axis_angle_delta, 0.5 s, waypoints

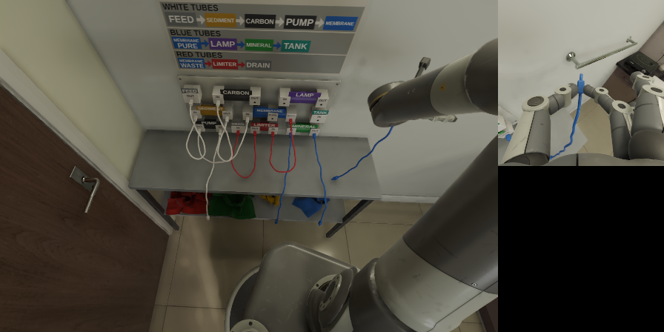R 706 -86 1247, 80 -42 -44, -37 -91 18, 7, tips 0 -17 175, 30 96 176, 0 14 178, -30 108 170. Base. Head 22 60. Camera 3 181 1770, 47 19 -86, 37 -93 0

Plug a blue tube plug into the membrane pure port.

position: -9.5 5.8 4.6; rotation: 0.13 0.98 -0.14 9.8; gripper: 0.0; thumb: 0.0 2.1 -1.0; index: 0.0 0.0 0.0; middle: 0.0 -3.4 -1.9; ring: 0.0 0.0 0.0
base: 0.0 0.0 0.0
